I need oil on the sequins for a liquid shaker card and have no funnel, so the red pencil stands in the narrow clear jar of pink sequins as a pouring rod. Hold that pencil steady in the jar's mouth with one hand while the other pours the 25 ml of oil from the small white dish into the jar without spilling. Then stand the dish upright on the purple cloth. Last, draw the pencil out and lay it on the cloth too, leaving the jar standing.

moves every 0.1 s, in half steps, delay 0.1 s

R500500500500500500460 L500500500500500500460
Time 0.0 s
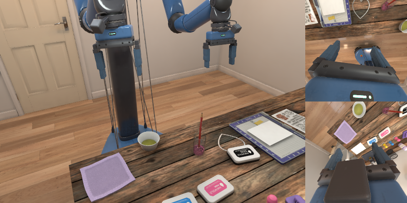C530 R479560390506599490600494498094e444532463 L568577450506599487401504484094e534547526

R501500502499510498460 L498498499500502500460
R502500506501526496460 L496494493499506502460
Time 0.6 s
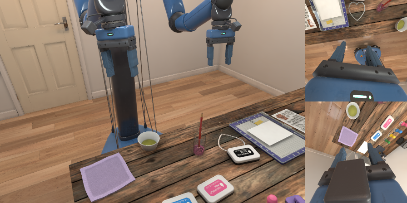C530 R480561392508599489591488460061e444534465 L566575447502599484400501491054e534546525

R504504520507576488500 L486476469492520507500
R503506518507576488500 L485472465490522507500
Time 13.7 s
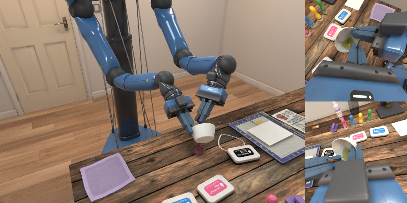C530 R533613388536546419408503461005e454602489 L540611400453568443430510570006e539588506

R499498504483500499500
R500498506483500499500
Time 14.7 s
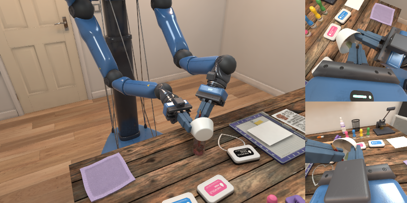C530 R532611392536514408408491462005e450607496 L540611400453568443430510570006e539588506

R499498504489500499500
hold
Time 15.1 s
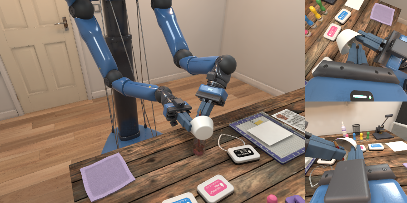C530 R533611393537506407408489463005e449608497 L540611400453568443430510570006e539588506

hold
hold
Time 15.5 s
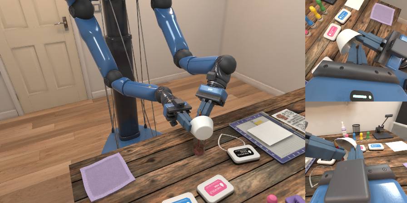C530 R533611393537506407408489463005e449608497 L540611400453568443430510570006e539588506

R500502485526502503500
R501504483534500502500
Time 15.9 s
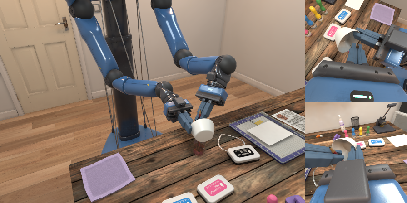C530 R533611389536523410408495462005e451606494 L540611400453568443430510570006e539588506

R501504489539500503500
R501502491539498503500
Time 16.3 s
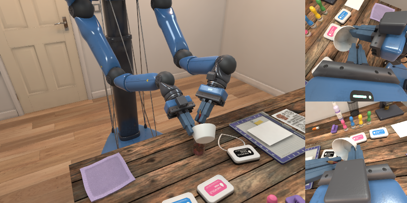C530 R533612387536549420408504461005e455601487 L540611400453568443430510570006e539588506

R496504487537500503500
R490502486536500502500
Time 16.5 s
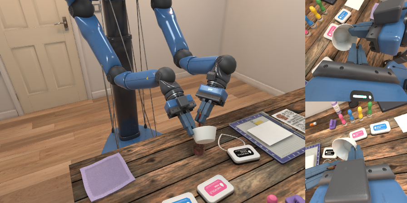C530 R533613385535560428408509462005e458597482 L540611400453568443430510570006e539588506

R474500489538502501500
R458500492539504503500
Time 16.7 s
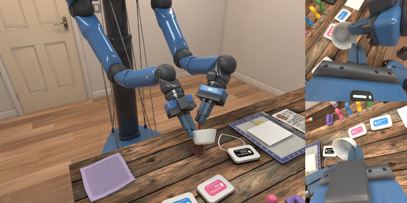C530 R532613384535570437408514464005e459593477 L540611400453568443430510570006e539588506

R451502496537506503500
R445502498534508502500
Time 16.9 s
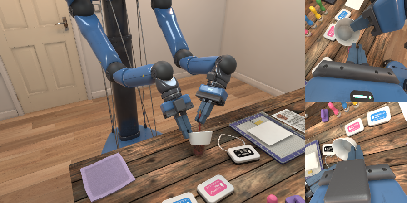C530 R528613383534579448407518467005e459590473 L540611400453568443430510570006e539588506

R427504499529518499500
R412504500525526499500
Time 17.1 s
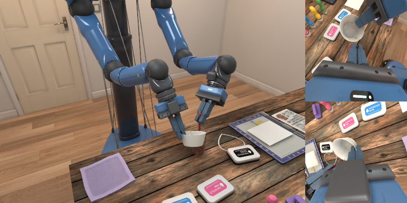C530 R522614383532585458406521473005e457587469 L540611400453568443430510570006e539588506

R413508502520530498500
R421508501516532499500
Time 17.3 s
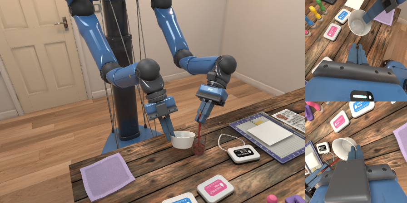C530 R512614383529589463404524484005e454589468 L540611400453568443430510570006e539588506

R428508503514534498500
R434506501514536498500
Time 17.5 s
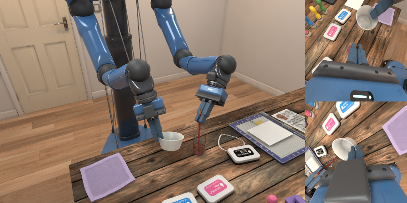C530 R503615383525591466403526498005e450590468 L540611400453568443430510570006e539588506

R438508502513536496500
R440506502513534494500
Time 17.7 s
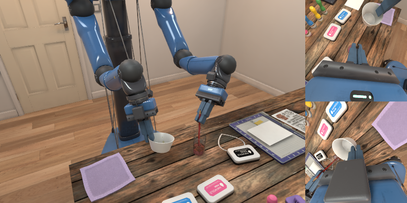C530 R495616384522592468404527512005e447592468 L540611400453568443430510570006e539588506

R440506504513534494500
R440506504513534494500
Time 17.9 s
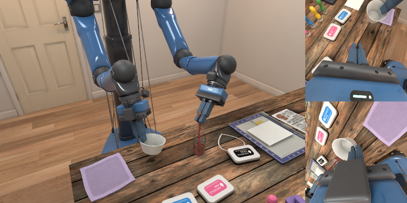C530 R489617384520593469408528526005e444593468 L540611400453568443430510570006e539588506

R442506503510534493500
R444508502510534493500
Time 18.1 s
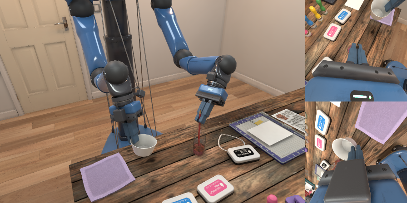C530 R482617385518594471413529540005e442595468 L540611400453568443430510570006e539588506

R442508501510534493500
R439506500510534491500
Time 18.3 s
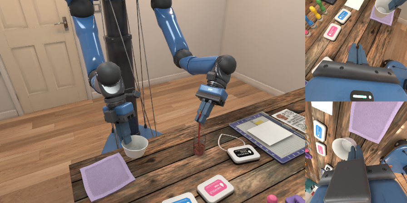C530 R476618385517595473420530552005e439596468 L540611400453568443430510570006e539588506

R433510500509534489500
R426518497507534489500
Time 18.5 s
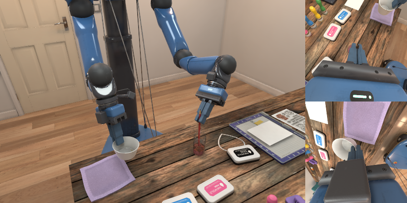C530 R469619385517595474429530563005e435597469 L540611400453568443430510570006e539588506

R416526492505530494500
R412536491502526499500
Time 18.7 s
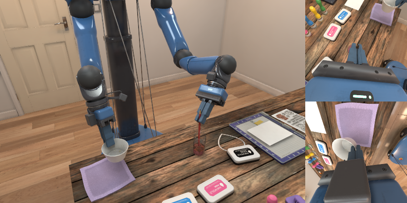C530 R461621385518595474439531573005e431599470 L540611400453568443430510570006e539588506

R429542492500516500500
R450544494
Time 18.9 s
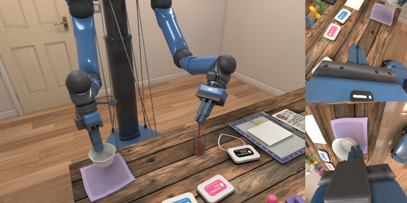C530 R451625384516595474447531579005e427601471 L540611400453568443430510570006e539588506

R472538496
R487532498
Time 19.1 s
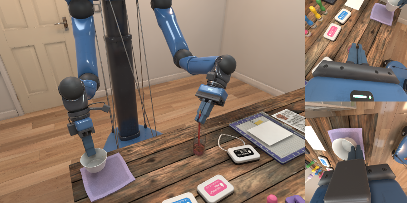C530 R445630383516595473449531580005e425602473 L540611400453568443430510570006e539588506

R496522499
R498514501
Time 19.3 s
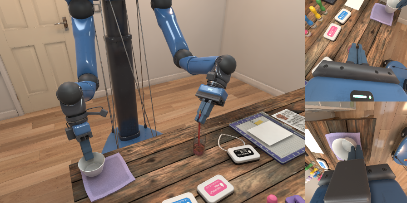C530 R443634383515595473449531580005e424603474 L540611400453568443430510570006e539588506

R500506500 L501500502
R500502500
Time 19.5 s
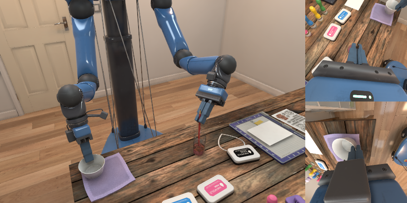C530 R443636383515595473449531580005e424603474 L540611400453568443430510570006e539588506

R501500502500502500500
L500500500
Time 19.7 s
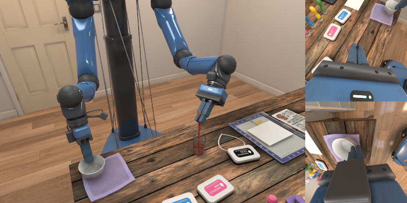C530 R443636383515595473449531580005e424603474 L540611400453568443430510570006e539588506

hold
hold
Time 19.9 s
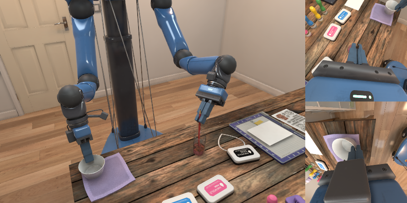C530 R443636383515595473450531581005e424603475 L540611400453568443430510570006e539588506

R500500500500500500527
hold
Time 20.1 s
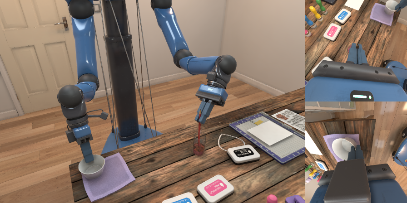C530 R443636383515595473450531581005e424603475 L540611400453568443430510570006e539588506

hold
hold
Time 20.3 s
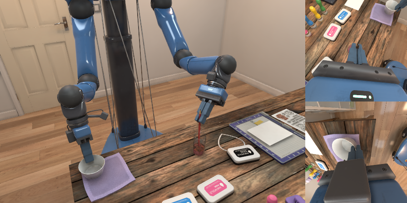C530 R443636383515595473450531581005e424603475 L540611400453568443430510570006e539588506

hold
hold
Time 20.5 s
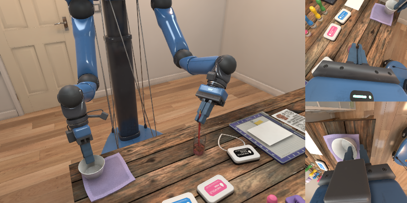C530 R443636383515595473450531581030e424603475 L540611400453568443430510570006e539588506

hold
hold
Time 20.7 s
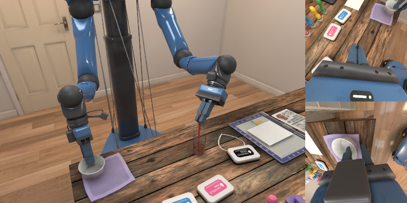C530 R443636383515595473450531581032e424603475 L540611400453568443430510570006e539588506

R497482505 L500484500
R490462509 L500468500
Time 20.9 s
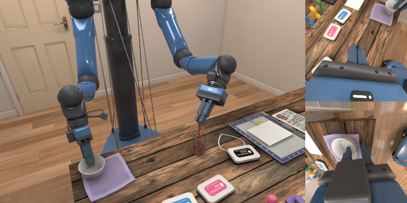C530 R443636383515595473450531581032e424603475 L540611400453568443430510570006e539588506

R477444513498500499500 L500448500
R462434514493500498500 L499434502
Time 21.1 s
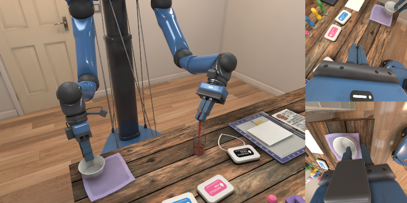C530 R442632384515595473450531581032e423603474 L540607400453568444430510570006e539587506

R445446504485500498500 L499426502
R432464496480498498500 L498426501
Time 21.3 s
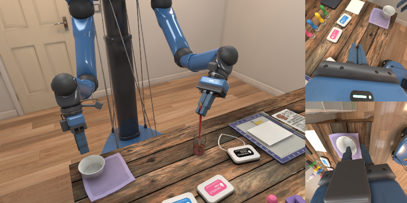C530 R438625386516594470450534580032e422604475 L540600400453568443430510570006e540585504

R439478493486500496500 L498430499497504497500
R458488494493500498500 L496436499495508491500
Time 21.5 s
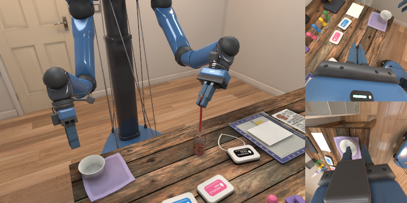C530 R431620385517592463450540577032e418605477 L540592401453568443430510570006e541583502

R480496496 L484450496493514483500
R496498499498500501500 L470464492489518476500
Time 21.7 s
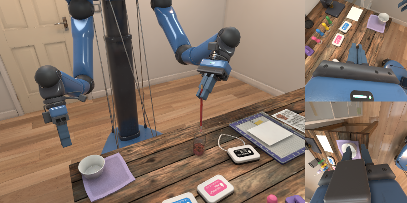C530 R426619385518590461450543576032e416605477 L540585401454568444432514572006e541580501

L455494489484524469500
R500500500 L441518485483530463500
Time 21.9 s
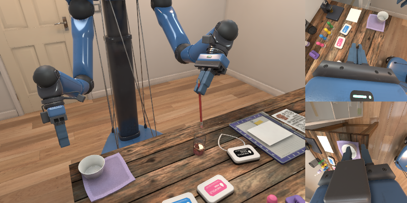C530 R425619385518590460450543575032e416605477 L537581400456570444439522576006e539579499

L434532482482532462500
L432538483481534460500
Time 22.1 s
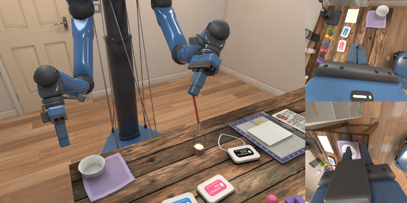C530 R425619385517590460450543575032e416606478 L530583398459572444452535580006e535580498

L435540484481534460500
L437538486482536462500
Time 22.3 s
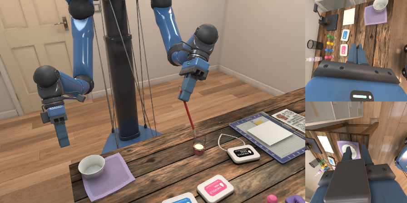C530 R425619385517590460450543575032e416606477 L523587396463574443469548582006e530582498

L437536486484536461500
L438534483484536461500
